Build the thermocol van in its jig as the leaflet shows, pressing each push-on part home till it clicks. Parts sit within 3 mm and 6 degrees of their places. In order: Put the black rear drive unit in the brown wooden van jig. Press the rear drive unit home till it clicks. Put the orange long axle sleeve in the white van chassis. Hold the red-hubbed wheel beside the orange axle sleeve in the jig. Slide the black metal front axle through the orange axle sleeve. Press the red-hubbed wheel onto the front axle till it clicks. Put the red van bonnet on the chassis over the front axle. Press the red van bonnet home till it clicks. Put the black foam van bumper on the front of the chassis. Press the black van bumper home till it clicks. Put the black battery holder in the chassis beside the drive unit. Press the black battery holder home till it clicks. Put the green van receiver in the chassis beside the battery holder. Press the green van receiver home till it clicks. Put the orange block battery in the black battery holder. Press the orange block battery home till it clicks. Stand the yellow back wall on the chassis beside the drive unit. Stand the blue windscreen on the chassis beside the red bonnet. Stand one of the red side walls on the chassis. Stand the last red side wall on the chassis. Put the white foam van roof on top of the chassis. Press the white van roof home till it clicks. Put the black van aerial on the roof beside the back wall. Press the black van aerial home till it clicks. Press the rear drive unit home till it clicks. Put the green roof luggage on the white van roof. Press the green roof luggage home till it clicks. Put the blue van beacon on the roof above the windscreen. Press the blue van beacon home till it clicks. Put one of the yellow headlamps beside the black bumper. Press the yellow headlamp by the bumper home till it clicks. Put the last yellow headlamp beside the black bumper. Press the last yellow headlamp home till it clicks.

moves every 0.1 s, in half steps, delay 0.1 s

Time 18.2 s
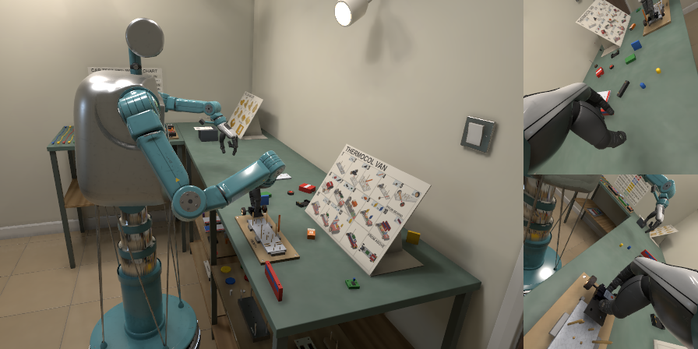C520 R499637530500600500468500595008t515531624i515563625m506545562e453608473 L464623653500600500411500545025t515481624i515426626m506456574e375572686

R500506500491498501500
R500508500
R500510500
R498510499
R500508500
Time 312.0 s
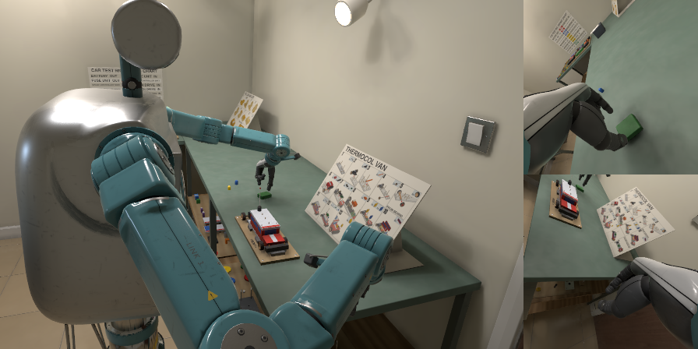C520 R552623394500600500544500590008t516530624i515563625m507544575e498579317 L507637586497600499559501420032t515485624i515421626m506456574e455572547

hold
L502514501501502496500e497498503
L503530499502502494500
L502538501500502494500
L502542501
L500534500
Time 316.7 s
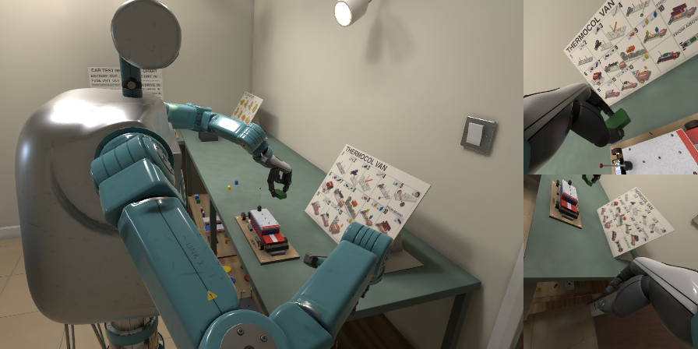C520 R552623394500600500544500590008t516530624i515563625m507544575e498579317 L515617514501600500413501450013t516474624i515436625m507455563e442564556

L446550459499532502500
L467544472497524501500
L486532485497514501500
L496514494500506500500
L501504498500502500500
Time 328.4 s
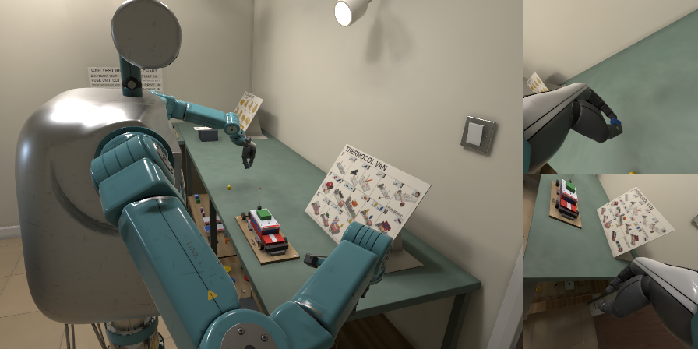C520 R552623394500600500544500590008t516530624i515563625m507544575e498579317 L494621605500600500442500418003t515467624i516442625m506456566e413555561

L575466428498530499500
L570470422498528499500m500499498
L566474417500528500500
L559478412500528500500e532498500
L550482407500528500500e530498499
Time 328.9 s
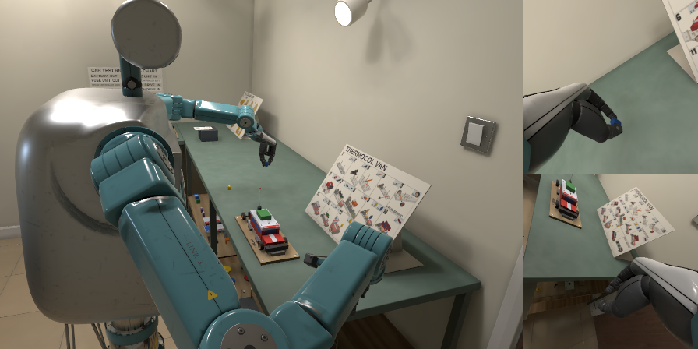C520 R552623394500600500544500590008t516530624i515563625m507544575e498579317 L512612584500600500423500437003t515467624i516442625m507455563e422555561

L541486402500528500500e522500499
L530490396498530499500e522498499
L521494393498530499500e515500499
L510496394500528500500
L502502393500528500500
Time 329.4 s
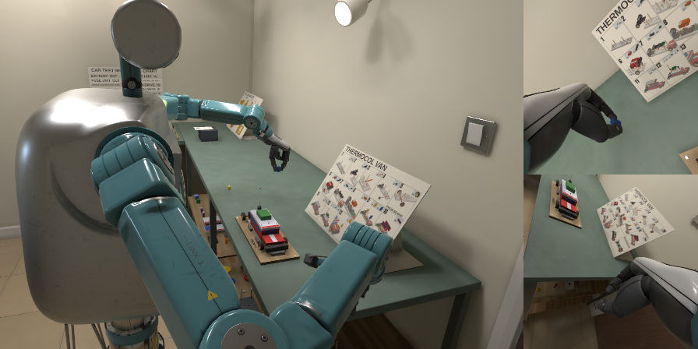C520 R552623394500600500544500590008t516530624i515563625m507544575e498579317 L521609557500600500408500460003t515467624i516442625m507455563e426556560

L494504392498528499500
L487508392498530499500
L482512395499530502500
L478516396499528502500
L476522395498528499500
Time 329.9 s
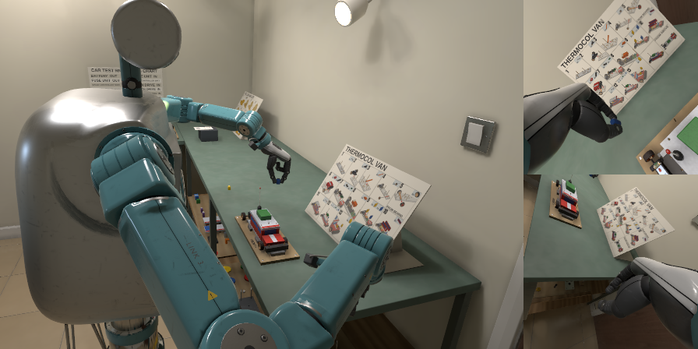C520 R552623394500600500544500590008t516530624i515563625m507544575e498579317 L518611528500600500401500485003t515467624i516442625m507455563e430558560

L475528397498528499500e523516493
L478536402500530500500e530518491
L481544405500530500500
L486550422497526501500
L492546447497518501500
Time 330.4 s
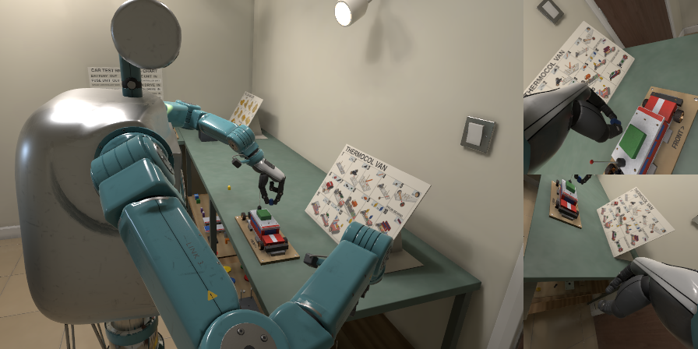C520 R552623394500600500544500590008t516530624i515563625m507544575e498579317 L511622500500600500401500514003t515467624i516442625m507455563e437565557

L499532472500510500500
hold
L501502498500502500500
hold
hold
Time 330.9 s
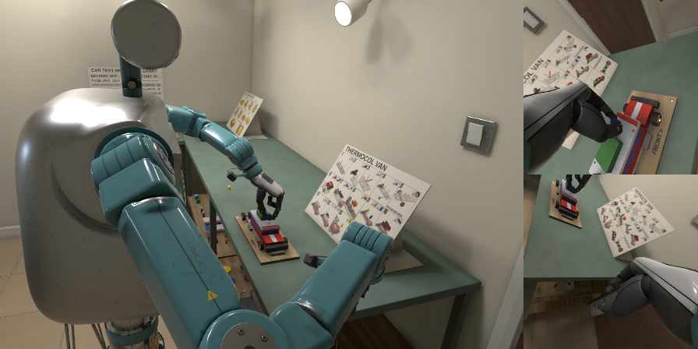C520 R552623394500600500544500590008t516530624i515563625m507544575e498579317 L511626496500600500402500519003t515467624i516442625m507455563e439567556

hold
L500500500
L500502500
L500506500
L500508500t502491497
L500506500
L500506500
L500506500
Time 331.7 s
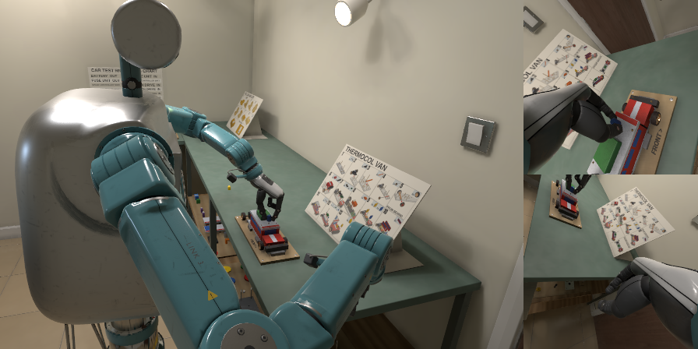C520 R552623394500600500544500590008t516530624i515563625m507544575e498579317 L511627496500600500402500519003t516467624i516442625m507455563e439568556

L500506500
L500506500
L500508500
L500508500
hold
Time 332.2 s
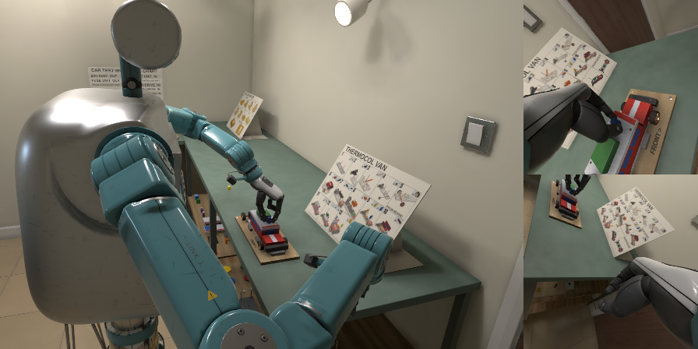C520 R552623394500600500544500590008t516530624i515563625m507544575e498579317 L511629496500600500402500519003t516467624i516442625m507455563e439569555

hold
hold
Lt500496499i500504499
Lt500501500i500501500
Li500499500
Lt500502500i500498500
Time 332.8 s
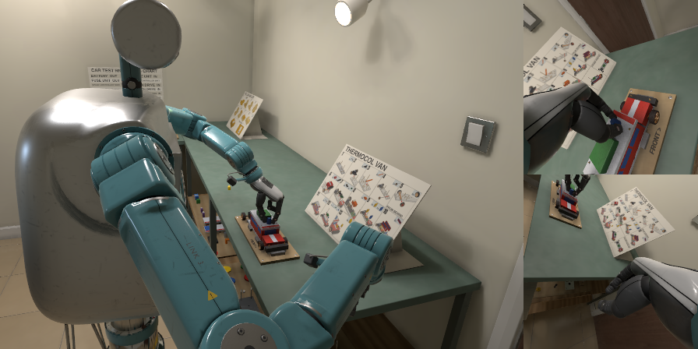C520 R552623394500600500544500590008t516530624i515563625m507544575e498579317 L511630496500600500402500519005t516468624i516441626m507455563e439569555

Lt500502500i500498500
Lt500503500i499497500
Lt500504500i499494500m500501504
Lt500502500
Lm500501508
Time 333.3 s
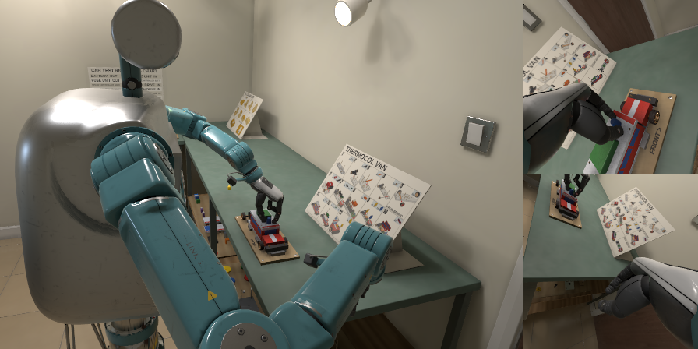C520 R552623394500600500544500590008t516530624i515563625m507544575e498579317 L511630496500600500402500519011t516472624i515436626m507455564e439569555

Lm500500505
L500492500m500500504
L500480500m500500502
L507468498m500500502
L522462497m500500502
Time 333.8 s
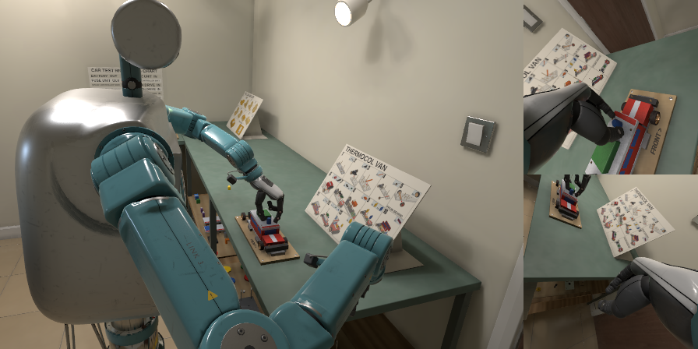C520 R552623394500600500544500590008t516530624i515563625m507544575e498579317 L511627496500600500402500519012t516472624i515433626m507456571e439568556

L527476496m500500502
L518504497m499500502
L507518498
hold
L500504500m500500501
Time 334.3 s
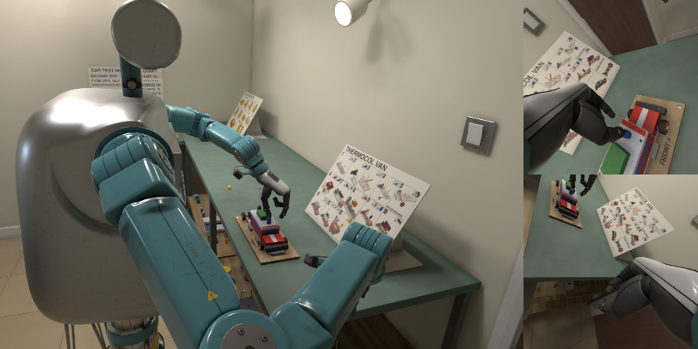C520 R552623394500600500544500590008t516530624i515563625m507544575e498579317 L515625495500600500402500519012t516472624i515433626m506456573e443568554

hold
Lt499500500
hold
L500504500
L500510500
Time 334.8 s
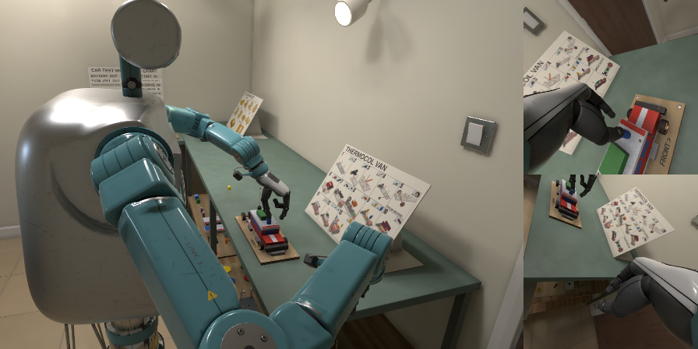C520 R552623394500600500544500590008t516530624i515563625m507544575e498579317 L515625495500600500402500519012t515472624i515433626m506457574e443568554

L497516501
L497518501t499500501
L499520504
L499520504t499501501
hold
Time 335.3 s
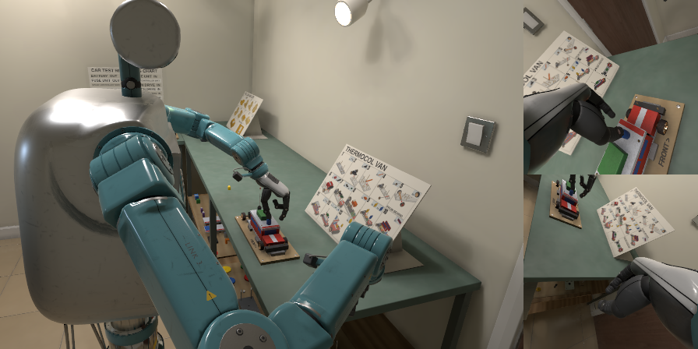C520 R552623394500600500544500590008t516530624i515563625m507544575e498579317 L515625495500600500402500519011t515471624i515433626m506457574e443568554

L499522504
hold
Lt499502501
hold
hold
L503484511501496498500t499504501i500499500
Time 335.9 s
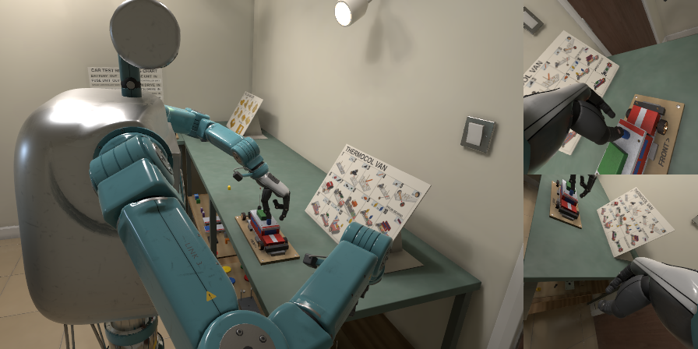C520 R552623394500600500544500590008t516530624i515563625m507544575e498579317 L515625495500600500402500519012t515472624i515433626m506457574e443568554

L505466529503490499500
L518464559503480497500t500503500
L525476584507474498500t500500499
L528484598509470499500t501499499
L525492601508470501500
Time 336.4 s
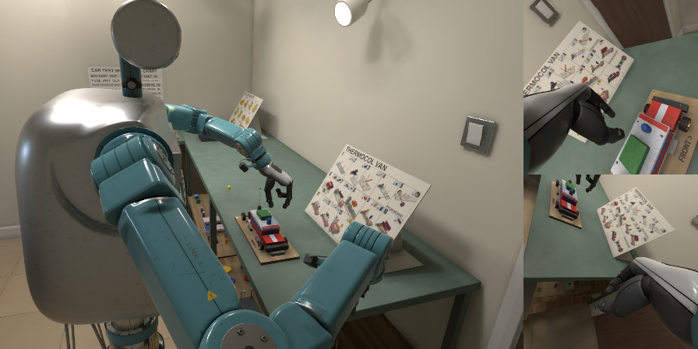C520 R552623394500600500544500590008t516530624i515563625m507544575e498579317 L519619509500600503400500504015t515475625i515433626m506456574e439564557

L521494602508468501500
L516496602508468501500e490486505
L512500603508470501500e487486506
L503502604508470501500e485490506
L491504602510468501500
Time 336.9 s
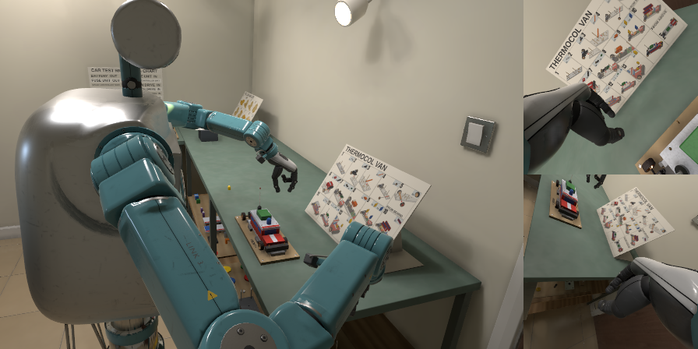C520 R552623394500600500544500590008t516530624i515563625m507544575e498579317 L524618537497599510403500475014t515474624i515433626m506456574e435561558

L479506601509468503500
L468510597508470503500
L458510594508470503500
L445512587507470504500
L437514582507470504500
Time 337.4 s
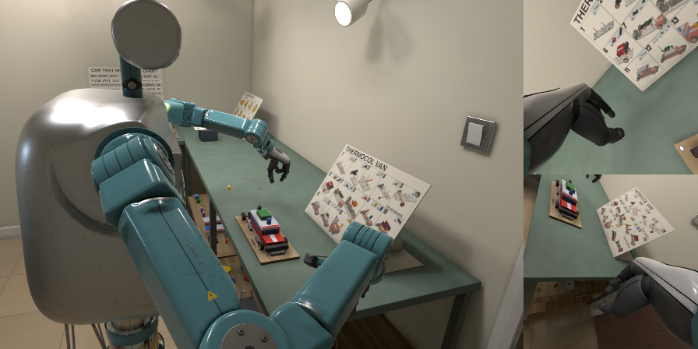C520 R552623394500600500544500590008t516530624i515563625m507544575e498579317 L516620564491598515414500448014t515474624i515433626m506456574e427560560

L430516576507470504500
L426518570506468506500
L421518564506468506500
L420520562506470506500
L419524559506470506500
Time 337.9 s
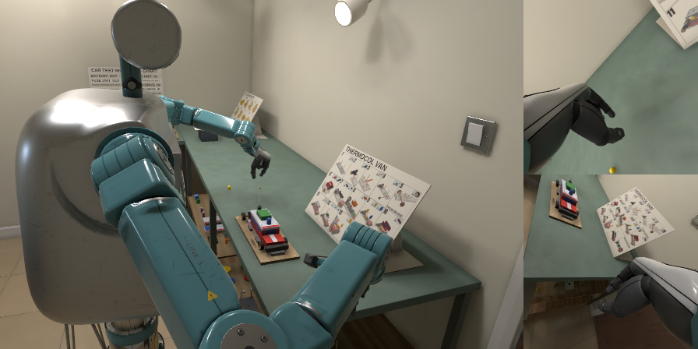C520 R552623394500600500544500590008t516530624i515563625m507544575e498579317 L494625585481597517435500424014t515474624i515433626m506456574e416558561

L419528559506468508500
L423536559504468508500
L430542557504470508500
L449540546504478506500
L469534530503484505500e513506500
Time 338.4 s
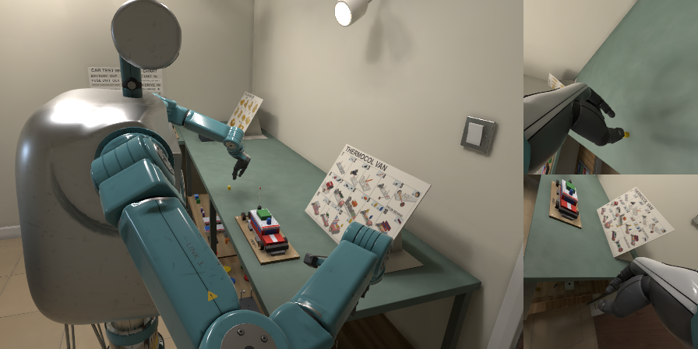C520 R552623394500600500544500590008t516530624i515563625m507544575e498579317 L475635600471595514457500410015t515474624i515433626m506456574e412558560

L487520515
hold
hold
hold
hold
L498516499
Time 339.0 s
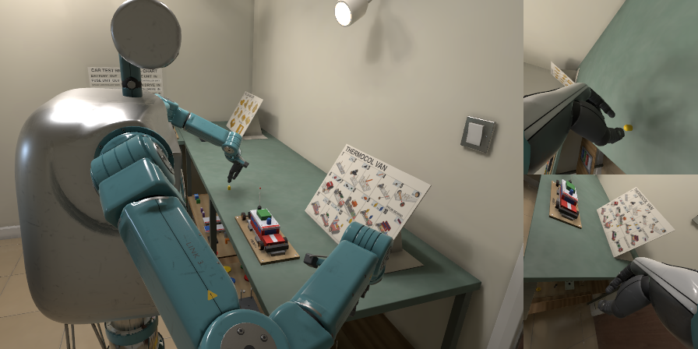C520 R552623394500600500544500590008t516530624i515563625m507544575e498579317 L473637602469594513461500408015t515474624i515433626m506456574e413559560

L494530500
L489540503
L485540506
L488532504
L492522504
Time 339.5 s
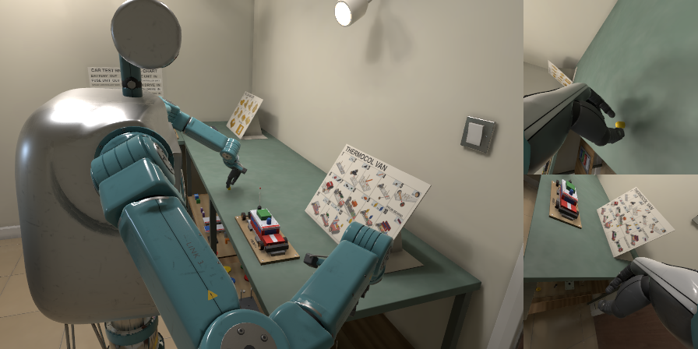C520 R552623394500600500544500590008t516530624i515563625m507544575e498579317 L471646603469594513460500408015t515474624i515433626m506456574e415562560

hold
hold
hold
Lt500497500i500504500
Lt500495500i501506500
Li501507500
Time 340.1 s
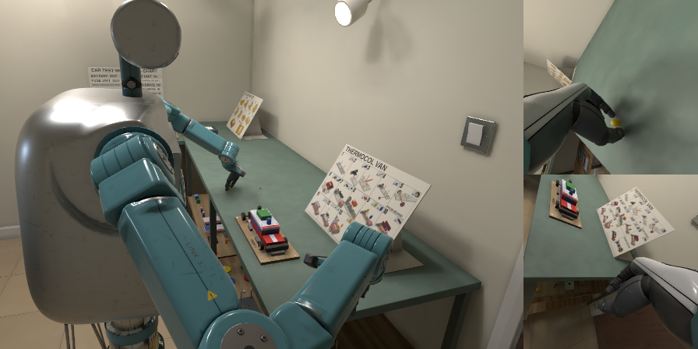C520 R552623394500600500544500590008t516530624i515563625m507544575e498579317 L470647603469594514460500408011t515471624i515434626m506456574e415562560

L498504499t500496500i501508499
Lt500496500i501509499
Lt500496500i501508499
Lt500496500i501507500
Lt500496500i501507500
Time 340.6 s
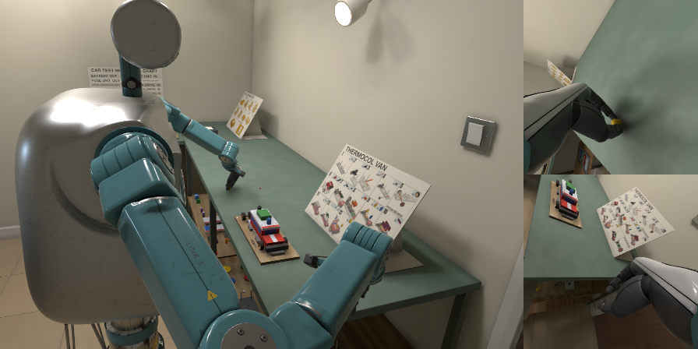C520 R552623394500600500544500590008t516530624i515563625m507544575e498579317 L470647603469594514460500408003t515467625i516441626m506456574e415562560

Lt500498499i501505498
Lt500494498i501508497m500500498
R502496501 L498502499t501491497i502511495m500500497
R504474499500506500500 L499488497500500500500i502510496
R509446499500514500500 L503468492500502500500t501490497i502511496m500500497
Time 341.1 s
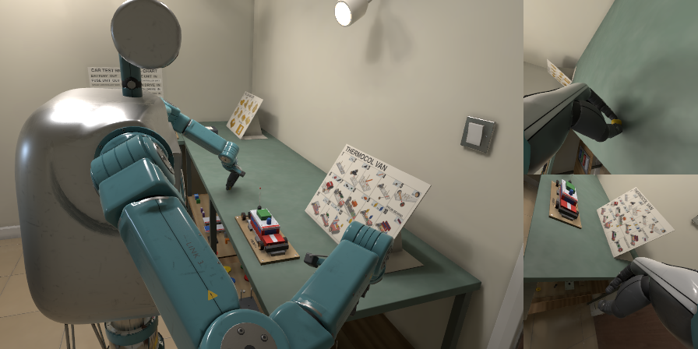C520 R553621394500600500545500589008t516530624i515563625m507544575e498578317 L470646603469594514460500408001t515466624i516443626m506456572e414561560

R513420498500520500500 L520448473500514500500t501493498i501507498m500500497
R520404498500524500500 L534440448500524500500t501495499i501504499m500500497
R522396497500526500500 L547448429500530500500i501505499m500500497
R525396496500528500500 L553462418500530500500t501494498i501507498m500500497
R527398496500528500500 L556472413498530499500t501493498i501508498
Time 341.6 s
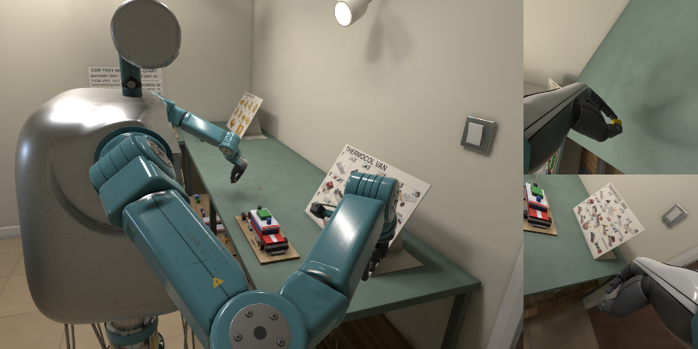C520 R558596393500600500564500577008t516530624i515563625m507544575e504572319 L479633588473594520442501418002t515466624i516443626m506456568e411557560

R528398497500526500500 L556476413500530500500t501492498i501509497m500500497
R530398498500526500500 L556480413499530502500t501491498i501509497e531504502
R530404498500526500500 L557482412499530502500t501493499i501506498m500499498
R530428498500520500500 L557482412500532500500t501494499i501504499m500499500
R524456498500514500500 L555486411498532499500m500500502
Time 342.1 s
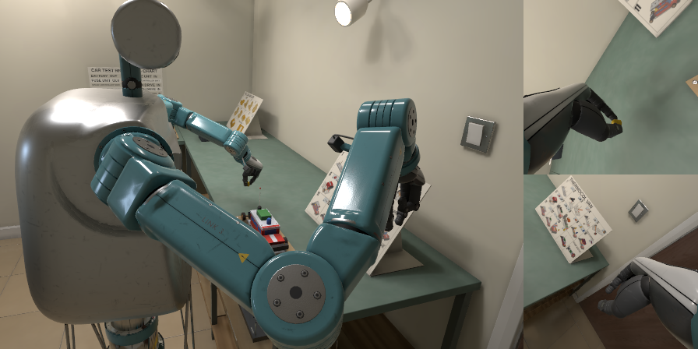C520 R566571392500600501580500560008t516530624i515563625m507544575e515564327 L495627565479594527421501438002t515466625i516443626m506455565e419560560

R513480498 L557486412498530499500t501495498
L557488412500530500500i500506498m500501502
L556490413500530500500
L556490413500530500500e561514487
L557490412500530500500e564508486
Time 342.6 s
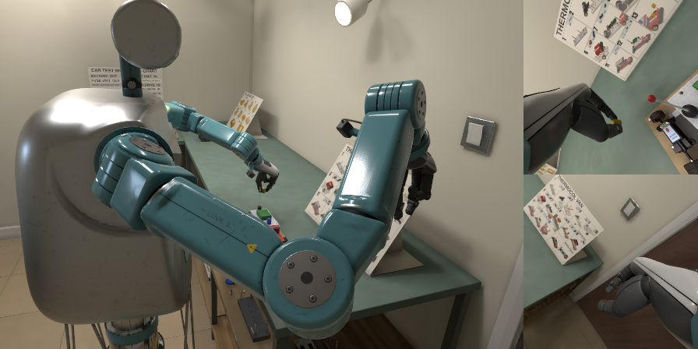C520 R567568392500600500582500558008t516530624i515563625m507544575e517563329 L510624541488594532407501463002t515466624i516443626m506456567e433564558

L557492412498532499500
L557492412498532499500
L556492413500530500500
L556492413500530500500
L557494412500530500500e566504467
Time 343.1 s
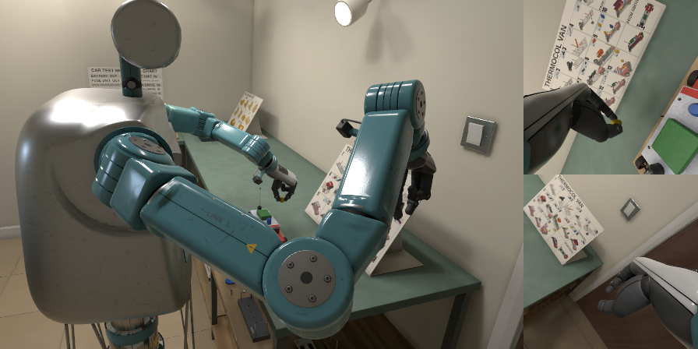C520 R567568392500600500582500558008t516530624i515563625m507544575e516563329 L526622517497594534400500491002t515466624i516443626m506456567e451568551

L557494412500532500500
L557496412500532500500
L556496413499530497500t501494499
L555496413498530499500i501505499
L556496413498532499500i501506498e555496449
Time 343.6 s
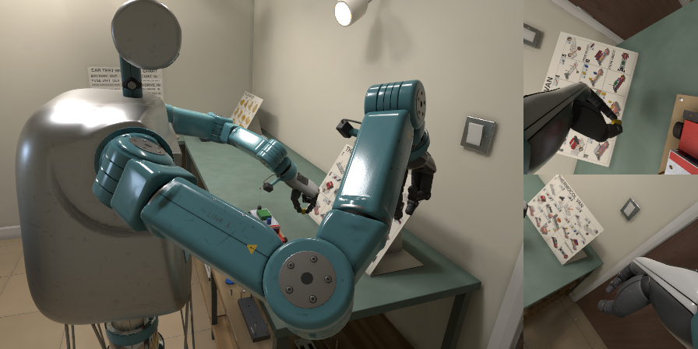C520 R567568392500600500582500558008t516530624i515563625m507544575e517563329 L541621494507594533402500519002t516466625i516443626m506456567e468569539

L557498412501532498500t501493498i501507498e554492446
L557500412501530498500t501492498i501508497m500500499
L556500413500530500500t501491497i501509497m500499498
L556500413498532499500t501490497m500500497
L556502413498532499500i502510497m500500497
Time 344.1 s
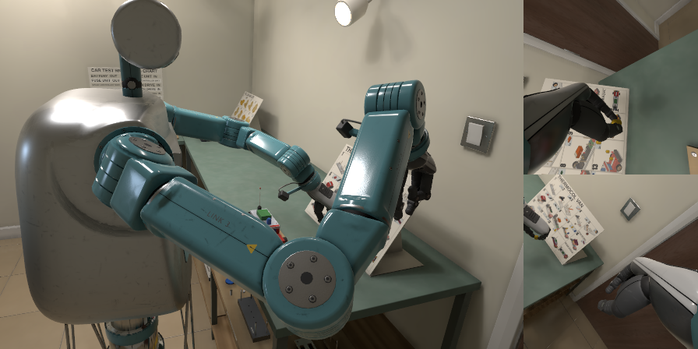C520 R567568392500600500582500558008t516530624i515563625m507544575e516563329 L557621470516594530412500547002t516466624i516443626m506456565e481568522

L556506413501530498500m500500498
L555506417501530498500m500499498e534494423
L543508434498524499500e526494435
L530508455498516499500
L515506480
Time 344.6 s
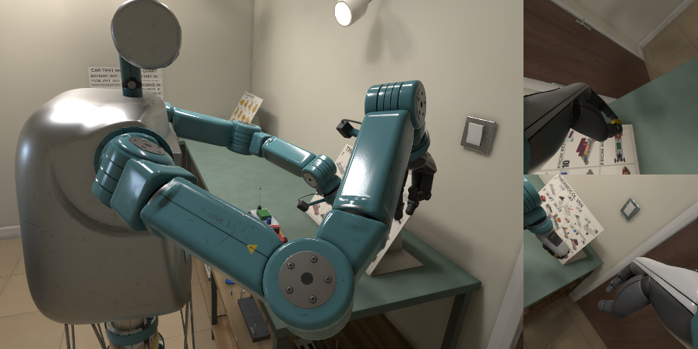C520 R567568392500600500582500558008t516530624i515563625m507544575e516563329 L569622450522594526425500566002t516466624i517443626m506455563e489567504

L504502495t502492498i501509497
L500500500501502498500t501495499i500506498m500500501
Li500505499m500501502
L499502502500500500500m500501503
Lm500501503
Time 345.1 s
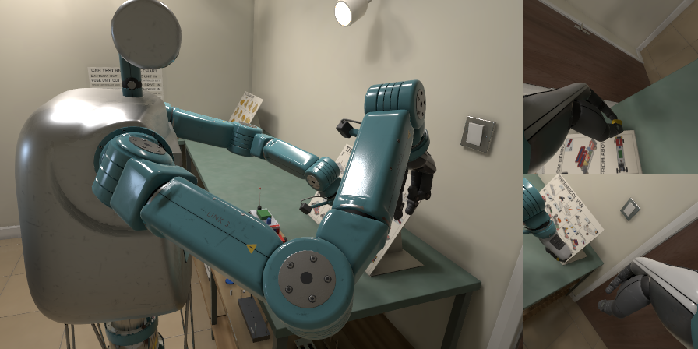C520 R567568392500600501582500558008t516530624i515563625m507544575e516563329 L570623449524594526426500567002t516466625i516442626m506456564e489567503

L500500500i501506498m500500503
B500498503
B498491513
B497482527
B495472540
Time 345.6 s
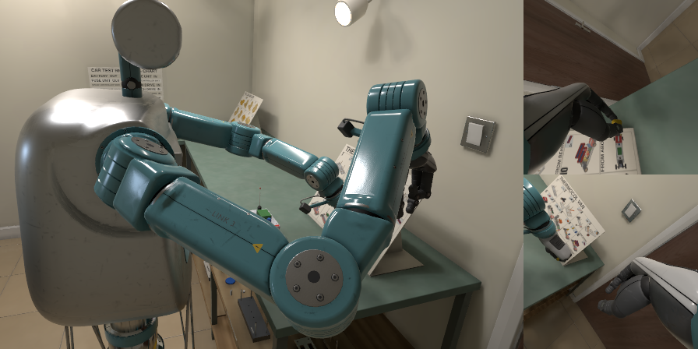C520 R569568395500600500579500561008t516530624i515563625m507544575e521563329 L569623452522594526423501564002t516466625i516443626m506456567e487567502

B494464551
B494458560
B494453567
B494450572
B494450573
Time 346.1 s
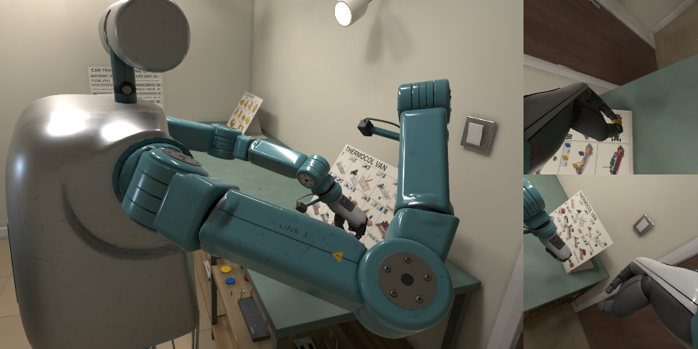C520 R578568406500600500562500578008t516530624i515563625m507544575e546563331 L564623461516594531410501544002t516466625i516443626m506456567e472567491

B494452570
B494455566
B494459559
B495466549
B496474538
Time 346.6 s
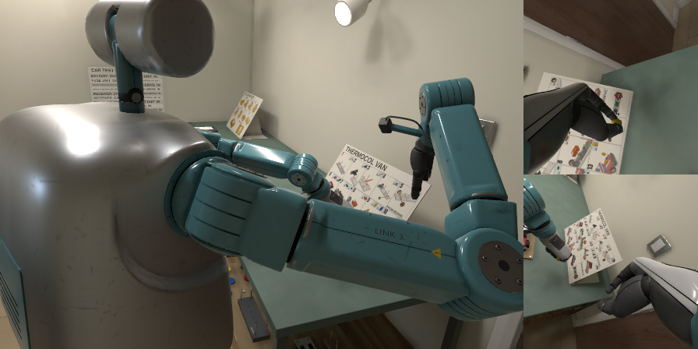C520 R584568420500600500541500591008t516530624i515563625m507544575e571563339 L557622470507594534402500520002t516466625i516443626m506456567e461567477

B497483525
B499493512
B500497506
B499493510
B497484520
